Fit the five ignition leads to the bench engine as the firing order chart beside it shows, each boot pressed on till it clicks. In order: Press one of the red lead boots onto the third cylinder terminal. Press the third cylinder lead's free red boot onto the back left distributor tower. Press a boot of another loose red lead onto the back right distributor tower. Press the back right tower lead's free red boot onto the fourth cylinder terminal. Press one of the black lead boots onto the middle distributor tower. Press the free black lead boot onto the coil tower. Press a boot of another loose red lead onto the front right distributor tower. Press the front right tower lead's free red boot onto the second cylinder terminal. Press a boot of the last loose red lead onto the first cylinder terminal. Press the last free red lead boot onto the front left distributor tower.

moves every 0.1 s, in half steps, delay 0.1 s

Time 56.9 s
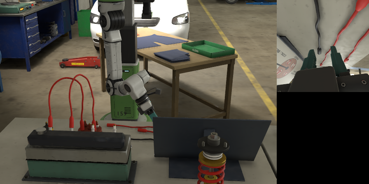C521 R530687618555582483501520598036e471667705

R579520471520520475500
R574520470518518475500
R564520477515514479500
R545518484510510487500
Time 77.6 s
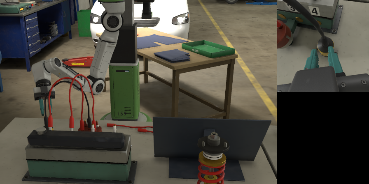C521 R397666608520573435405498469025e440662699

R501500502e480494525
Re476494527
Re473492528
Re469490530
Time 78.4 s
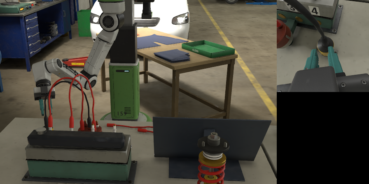C521 R398666608520574435405498469025e429659711

R558500554522486522500
R580512554525484524500
R595522548527482526500
R600526546527482526500e573524494
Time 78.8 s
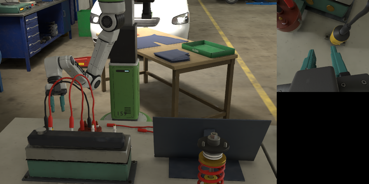C521 R411667619513585449410489458036e435661714

R601524542527482526500e551514508
R600522540527484526500e498498527
R595524537525484524500e470490527
R587522534524484523500
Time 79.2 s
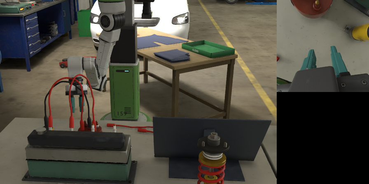C521 R432672627502594467418482445036e444664716

R582520527523486519500e449484492
R575518521520488518500e398460476
R568516518517488517500e363436447
R565514517517488517500e364422412
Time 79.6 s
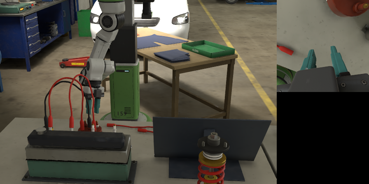C521 R448676632490598481427480435036e431659716

R566514514517488515500e387414379
R567514512517490515500e420414355
R569512511517490517500e459420344
R575512509517488517500e500426334
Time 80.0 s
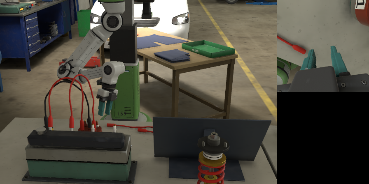C521 R462680635479597492435480427036e407642693

R580514507520486518500e535436335
R587516506523486519500e570448341
R592518504523486521500e601458354
R598518502524484523500e625464370
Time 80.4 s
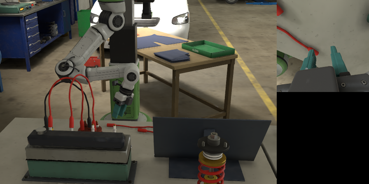C521 R479683637466594504445483418036e413629659

R603518498525484524500e643460383
R604518497527484524500e657450396
R603518493527484524500e670442413
R600520492524482523500e673442437
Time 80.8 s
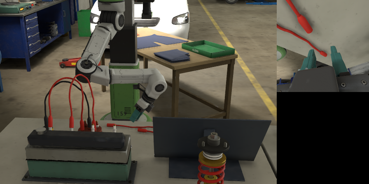C521 R500687636448584515457490410036e442620633

R590522492523484521500e665454464
R569524494520488518500e637468488
R540522497513492512500e588484499
R517516500507496506500e545494504
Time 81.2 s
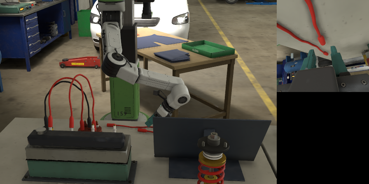C521 R516692635434572522468499405036e476611624

Re515498500
R500502500
hold
hold
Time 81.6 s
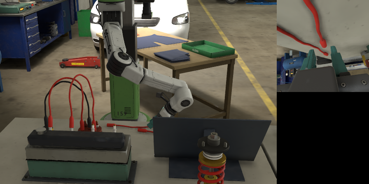C521 R518693635433571523469501405036e482610624

R486510503500498500500e497490497
R470520510e491484493
R458530515498498501500e481494495
R454536514e472510500
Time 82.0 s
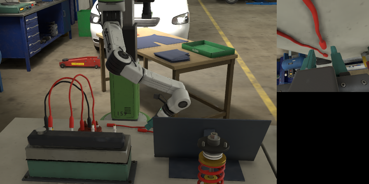C521 R514696636433571522470500405036e481608624

R464532512
R479522506500500500464
R491512504
hold
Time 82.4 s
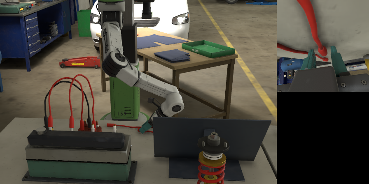C521 R507702638432571521470500405036e477611624

hold
R500500500
hold
hold
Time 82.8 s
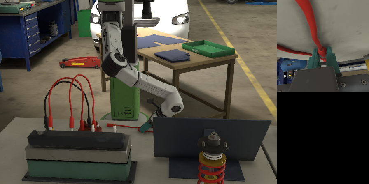C521 R507703638432571521470500405017e476611624

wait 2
Re491508504
Re478528511
Re471542518
Re468548523
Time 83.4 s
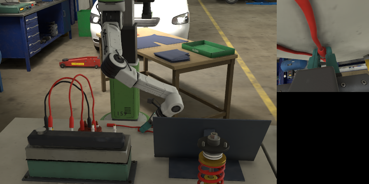C521 R507703638432571521470500405017e475614625

Re472548526
R498492501499500498500e477532518
R498480501e480508504
R487464505497502497500e467488494
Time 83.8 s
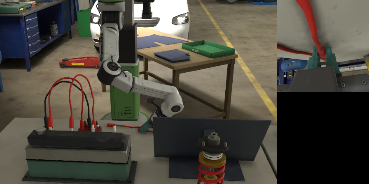C521 R507702638433571521470500405017e469622630

R470456512493504494500
R443458519490506491500
R418470526489508489500
R403480532489508489500
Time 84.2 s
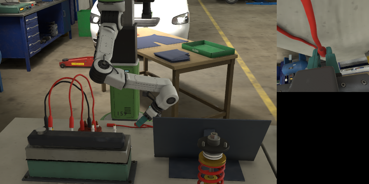C521 R501694640437575519468497405017e457619629

R398484536489508489500e378474523
R396486537489508489500
R396484535489508489500
R396484535489508489500
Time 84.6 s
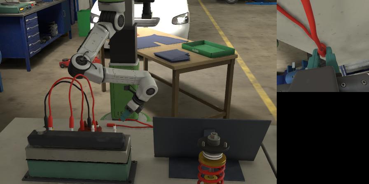C521 R480691647444582516462492408017e431614634

R395486533489508489500
R394484532489508489500
R395482529489508489500
R416484523492506490500
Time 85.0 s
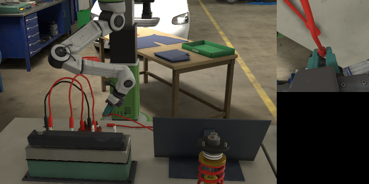C521 R458687655452587512456488411017e406605647

R446490515495504493500e443470562
R465494510497502497500e450534595
R469496508497500497500e452596655
R466494507495502498500e473630696
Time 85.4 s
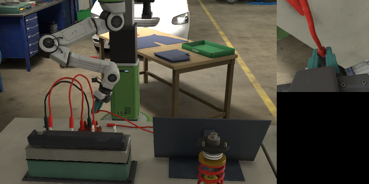C521 R445685658457590510452487413017e391600665

R465492505495504498500e501616680
R460492507495504498500e521592664
R450492509494504496500e532574662
R442488512493504494500e548564662
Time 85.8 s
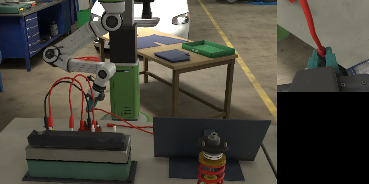C521 R437684660460591508450485415017e390623702

R438486512491506493500e565558651
R433484510487508490500e580554640
R425482506486510486500e578540620
R419476502482512481500e557512594
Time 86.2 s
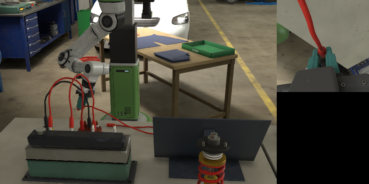C521 R424681662466594503445483418017e403635734

R414472496478514478500e531492572
R422468482476516477500
R441464461473516476500
R473464438473516476500
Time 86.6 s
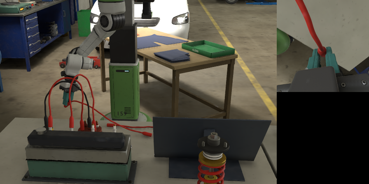C521 R407676661480598492434481427017e411636749

R507466420474516474500
R538470412474516474500
R557474410475516476500
R566478411475516476500
